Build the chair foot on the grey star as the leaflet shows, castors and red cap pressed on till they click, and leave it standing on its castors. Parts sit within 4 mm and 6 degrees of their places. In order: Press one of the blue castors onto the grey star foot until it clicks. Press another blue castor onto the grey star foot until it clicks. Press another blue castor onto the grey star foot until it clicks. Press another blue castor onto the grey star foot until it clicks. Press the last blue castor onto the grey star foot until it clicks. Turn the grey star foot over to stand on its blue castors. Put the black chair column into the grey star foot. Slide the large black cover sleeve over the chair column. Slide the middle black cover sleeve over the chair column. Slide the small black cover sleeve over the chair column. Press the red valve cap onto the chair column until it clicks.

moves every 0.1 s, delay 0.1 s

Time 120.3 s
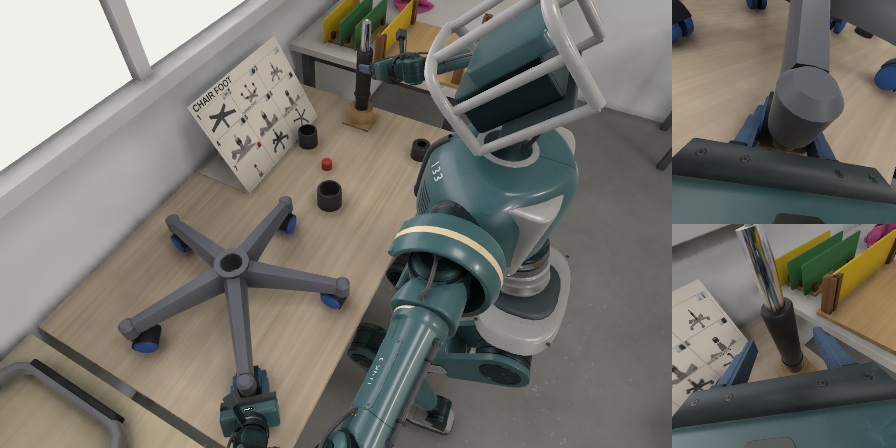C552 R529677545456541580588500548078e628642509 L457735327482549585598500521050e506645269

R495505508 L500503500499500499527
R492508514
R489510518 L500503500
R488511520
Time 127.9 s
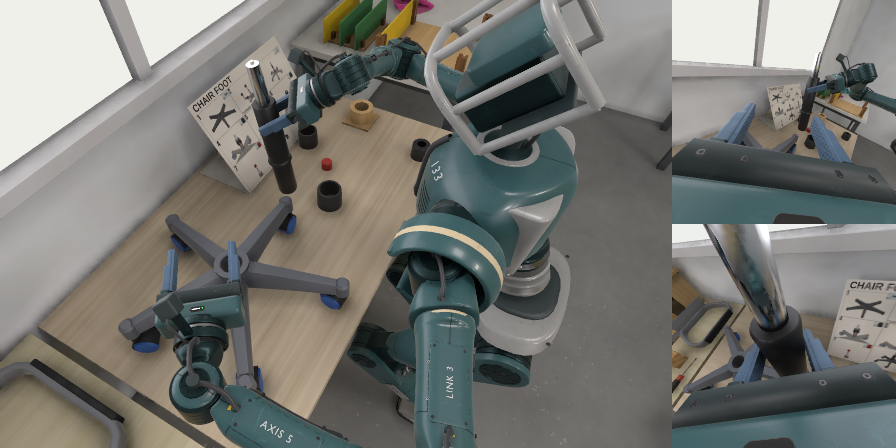C552 R461643428414551494494502600050e543643495 L452634343481504598598500519077e532632260

R477489445499486503500
R477490446499486504500
R477490447499487504500
R477491446499487504500
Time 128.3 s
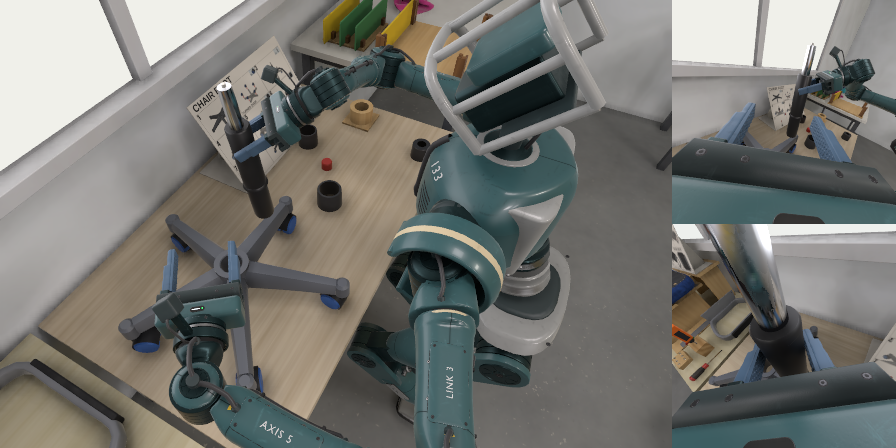C552 R452640405415547477474501597050e532641482 L452634343481504598598500519077e532632260

R477491446499486504500
R479495451500487504500
R483500460500490503500
R489505471499493503500
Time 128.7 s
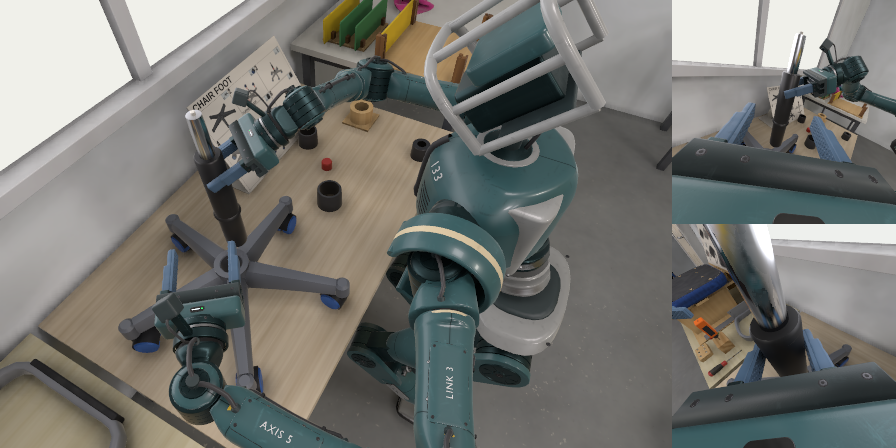C552 R442638383418543461457500590050e524640468 L452634343481504598598500519077e532632260

R494509485499496502500
R498509495
R500504500500499500500
hold
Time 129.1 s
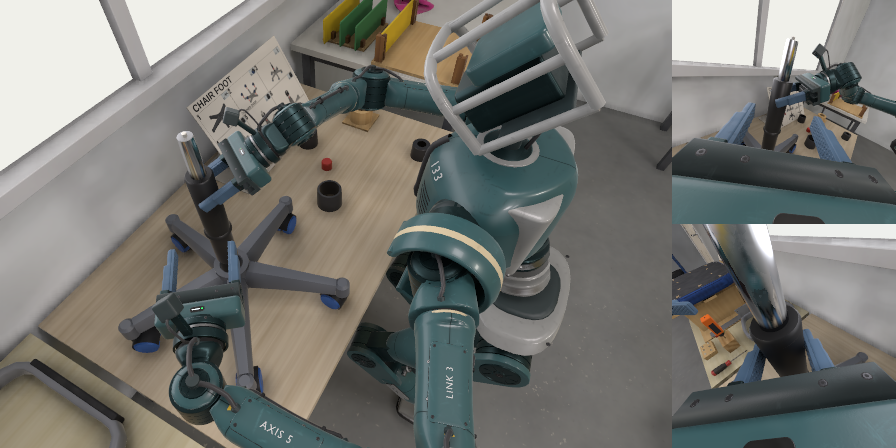C552 R440642377420541457452500588050e522642462 L452634343481504598598500519077e532632260

hold
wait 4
R501498501
hold
R501498501499500500500
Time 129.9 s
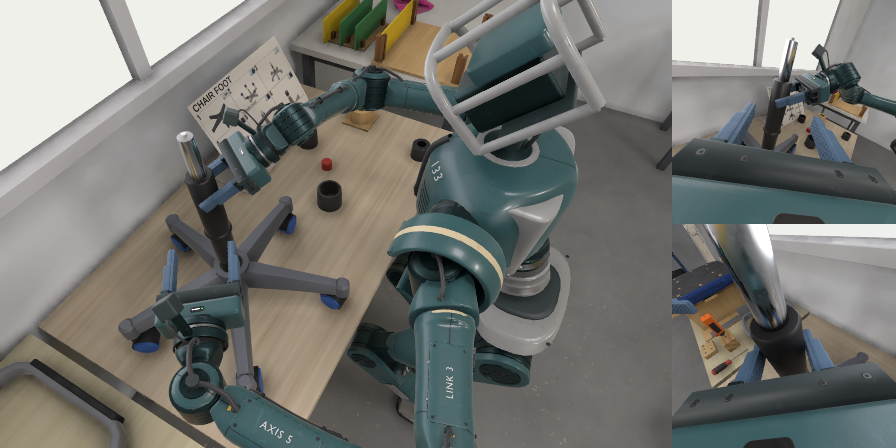C552 R440642377420541456452500588050e523643462 L452634343481504598598500519077e532632260

hold
R501497500
hold
R502500499
R503503498
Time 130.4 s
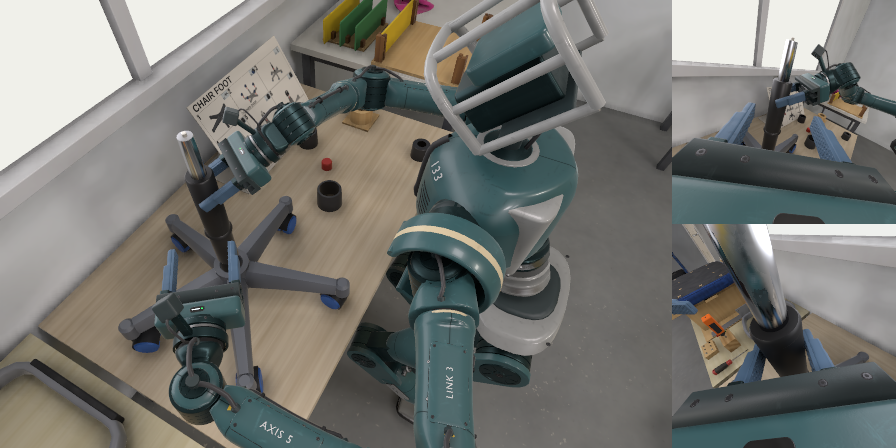C552 R440642377420541456452501588050e523643462 L452634343481504598598500519077e532632260

R503507497
R503508497
R503509498
R502509499
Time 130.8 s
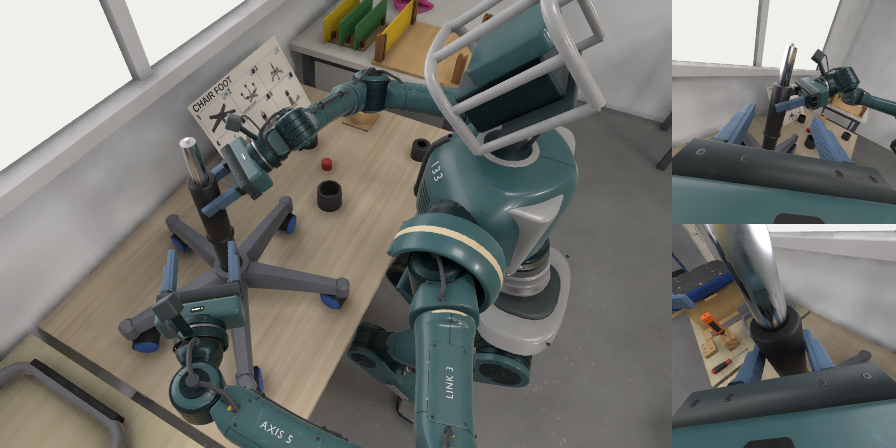C552 R441645376420541456452500588050e523645462 L452634343481504598598500519077e532632260

R501510500
R501512500
R501518500
R501523500499500500500
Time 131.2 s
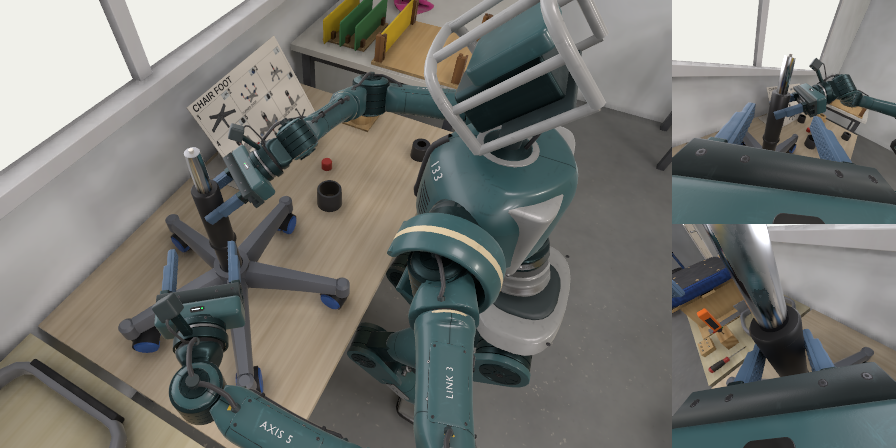C552 R441651376420541456452500588050e523648463 L452634343481504598598500519077e532632260

R501526500
R502527500
R502526499
R502524499
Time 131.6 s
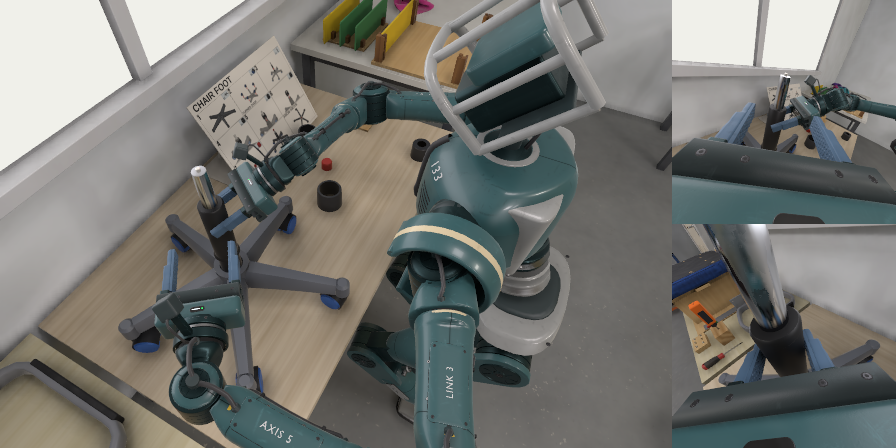C552 R441662376420541456452500588050e524654463 L452634343481504598598500519077e532632260

R501518500e503515499
R501513500
R502509500
R502506499
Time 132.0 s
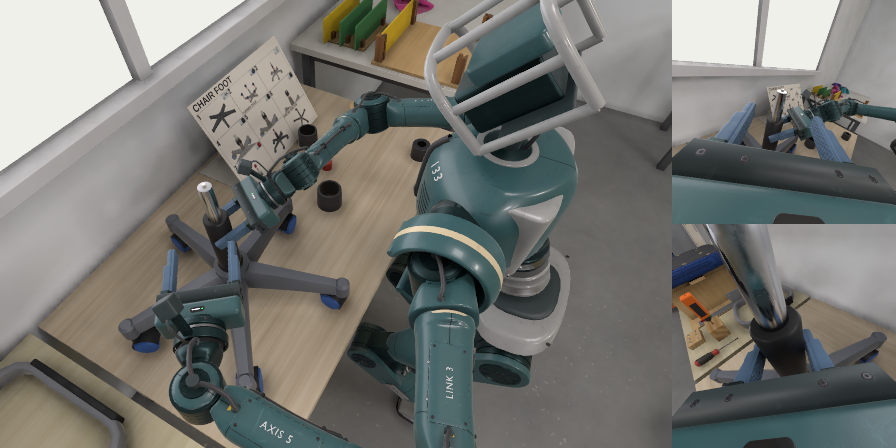C552 R441671376420541456452500588050e525661463 L452634343481504598598500519077e532633260

R502503499
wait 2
R501500499
hold
R501498499
R501499499499500500529
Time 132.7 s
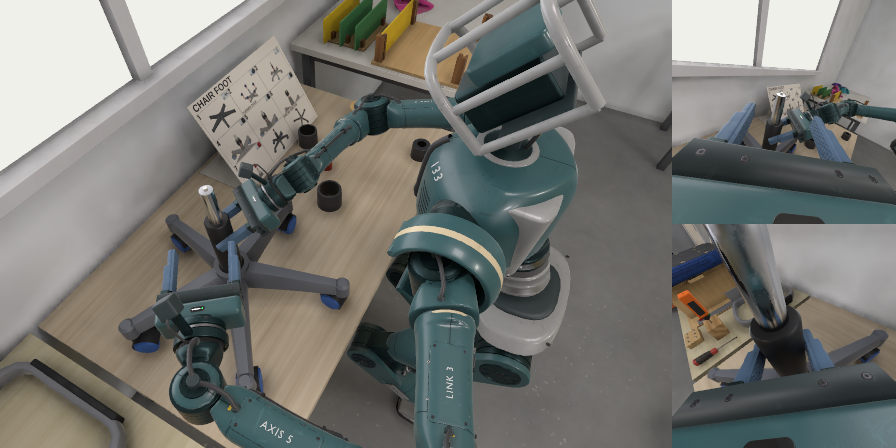C552 R441673376420541456452500588050e526662463 L452634343481504598598500519077e532633260

hold
hold
R500502501
hold
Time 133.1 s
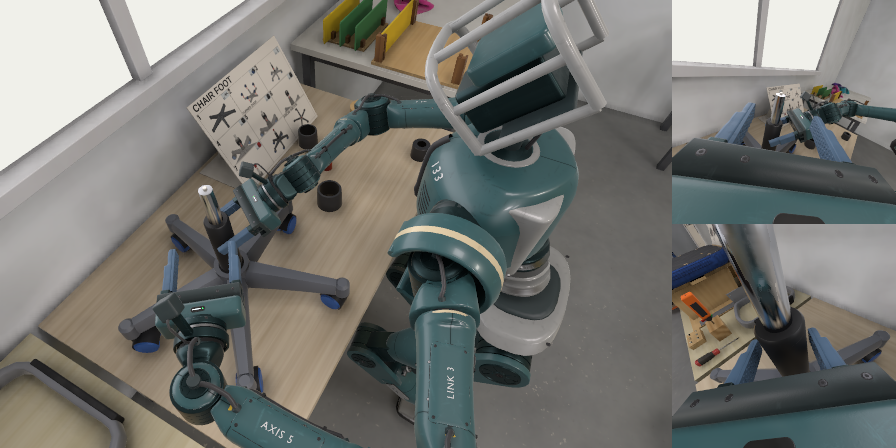C552 R441672375420540456452501588070e526662463 L452634343481504598598500519077e532633260

hold
hold
R501500502
R504499503
R512495506
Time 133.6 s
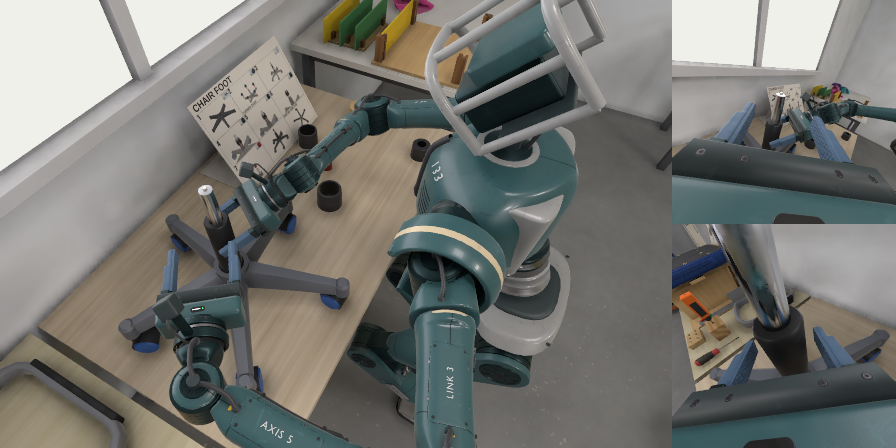C552 R441672376420540456452501588079e526662463 L452634343481504598598500519077e532633260

R520493511
R529491517
R534493522501501499519
R535498528501503498500
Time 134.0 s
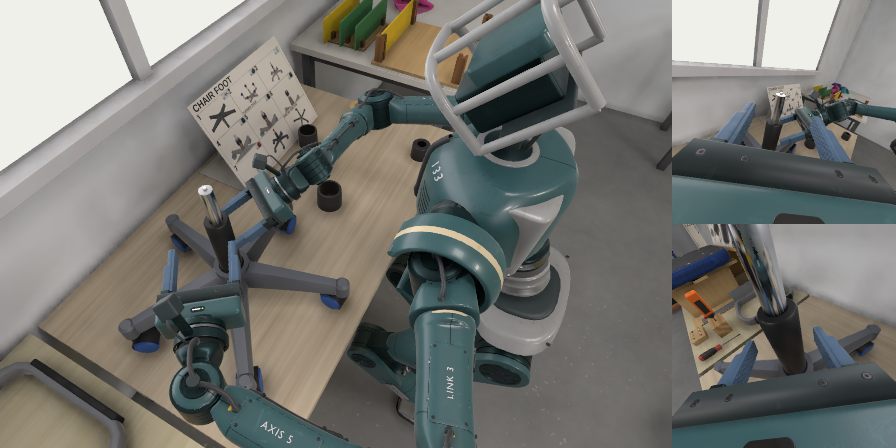C552 R449669380420540456452501588079e529662470 L452634343481504598598500519077e532633260

R533506534500506498500e522510530
R532514539500508498500e527516530 L500500500
R531520542501508498500e530516529
R530523543501508497500e533514529
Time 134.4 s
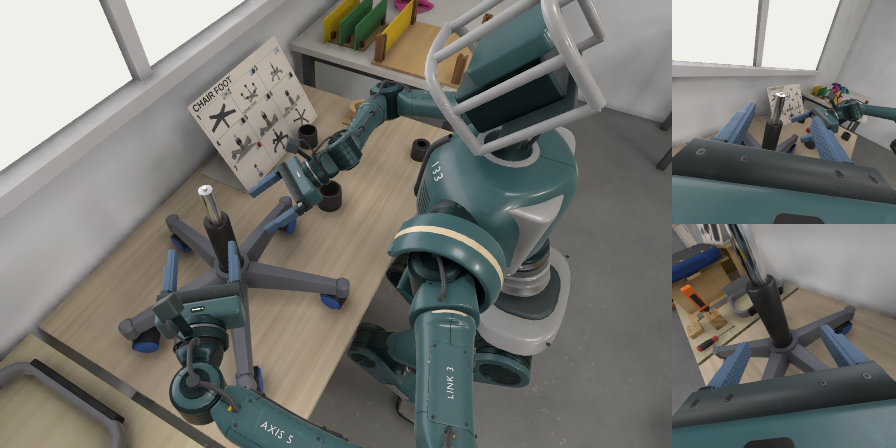C552 R463671394418542462459501591098e538665483 L452634343481503598598500519077e532633260

R530525543501509497500
R530525542500509498500
R529526542501509498500
R529527542501509497500
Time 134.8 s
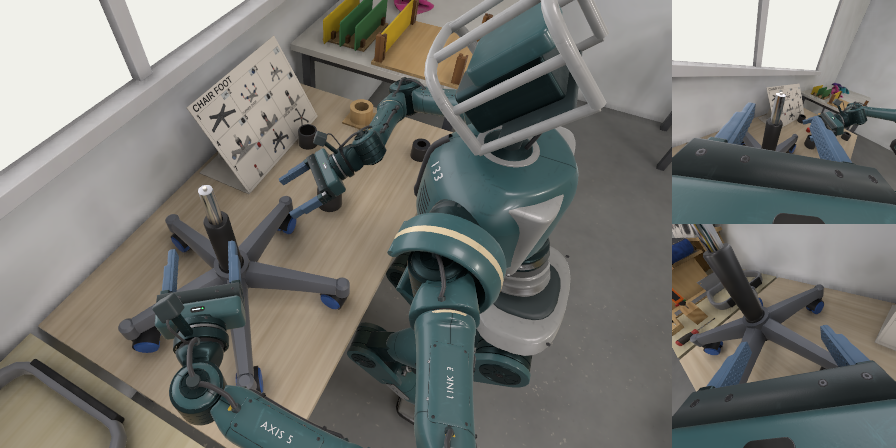C552 R475681412415545473470501595098e552671495 L452634343481503598598500519077e532633260

R528527542500509498500
R526527543500509498500
R523528543501509498500
R521529544501509498500
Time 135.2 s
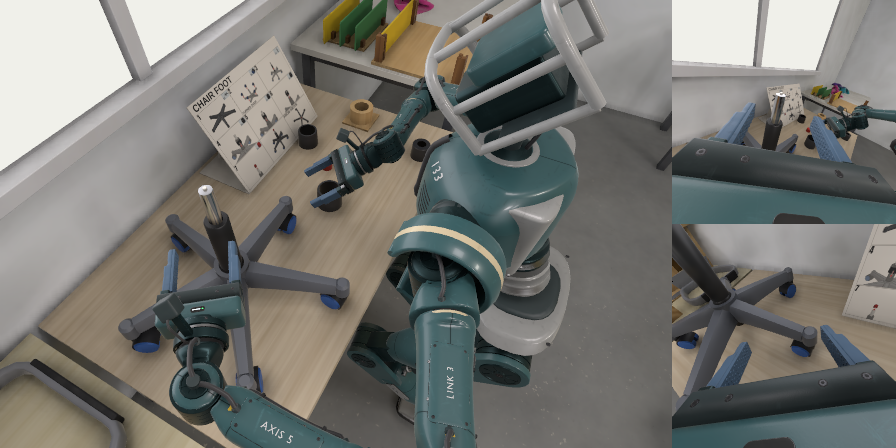C552 R487692430413548484483502598098e572674504 L452634343481504598598500519077e532633260

R521530542500509499500
R525529538500508499500
R529527534501508499500
R528522527501506499500
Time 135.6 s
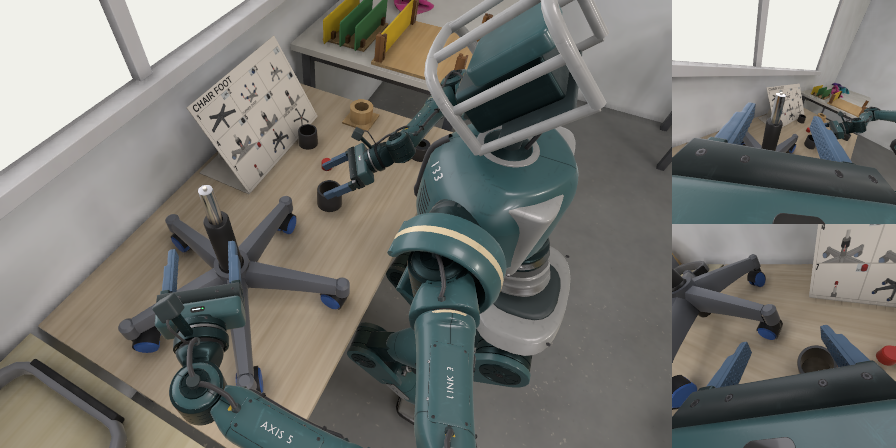C552 R496705448413549495495501600098e591673509 L452634343481504598598500519077e532633260

R524518519500505499500
R514511510500503500500
R505504503
hold
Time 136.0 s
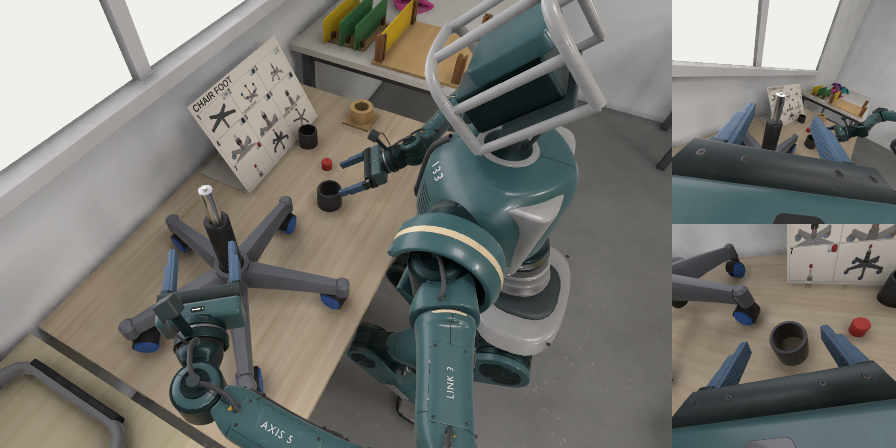C552 R506712456414550502502501600098e604671510 L452634343481504598598500519077e532633260

hold
hold
R500500500
hold
R500501500
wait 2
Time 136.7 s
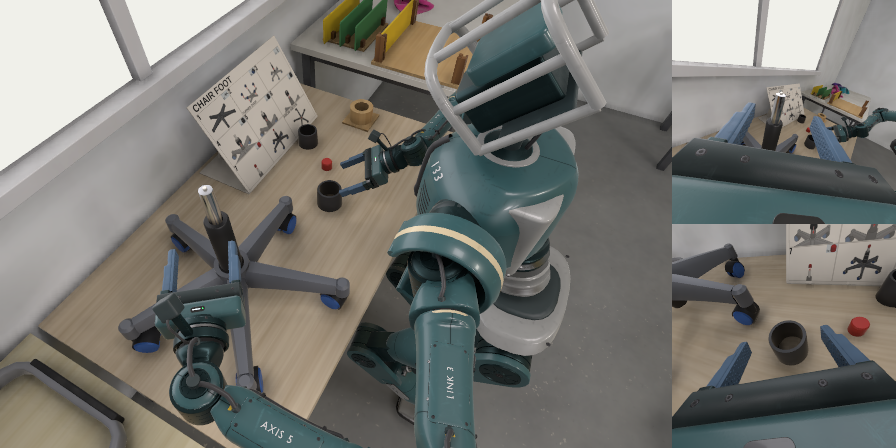C552 R506712456413550502502500600098e604671510 L452634343481504598598500519077e532633260

hold
R497503500
R494506501
R490512501
R487516501
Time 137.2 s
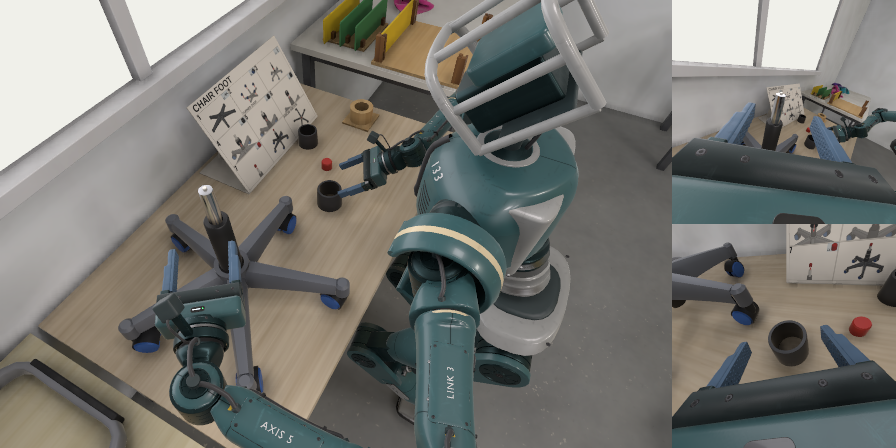C552 R504714456413550502502500600098e603672509 L452634343481504598598500519077e532633260

R486518501
R486518501
R487518501
R487516501
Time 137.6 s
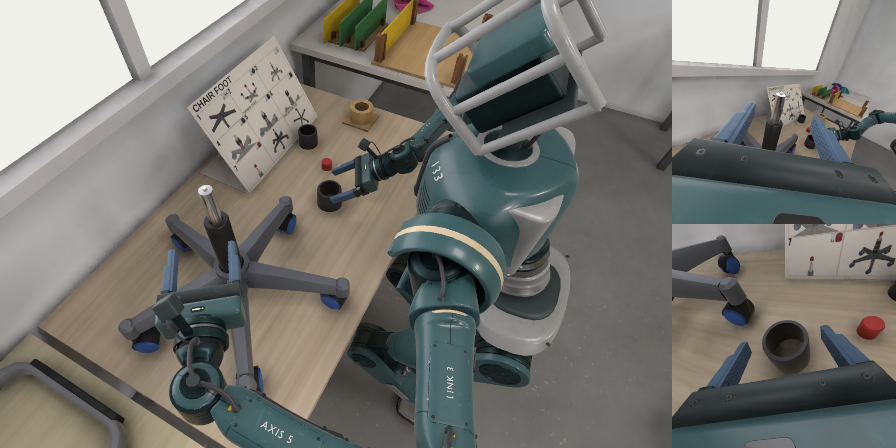C552 R499721457414550502503500600098e599676508 L452634343481504598598500519077e532633260

R490513501
R492510500
R496506500
R498502500
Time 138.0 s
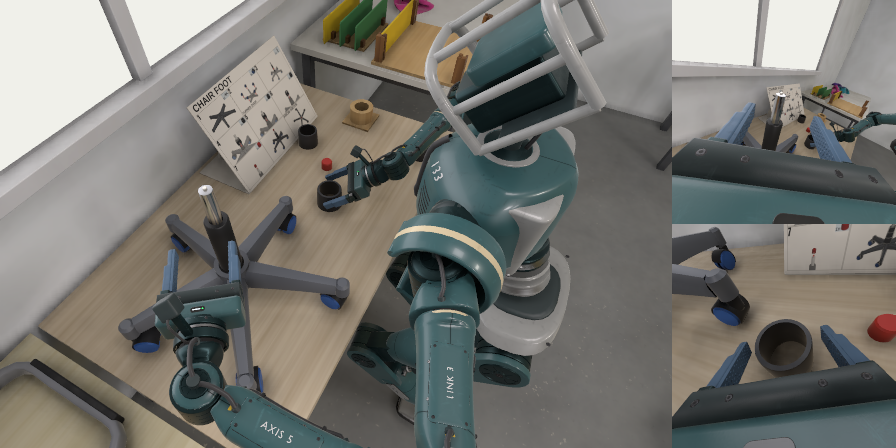C552 R494727457414550502503500600098e596680506 L452634343481504598598500519077e532633260

hold
hold
R500500500500500500460
R500500500500500500460
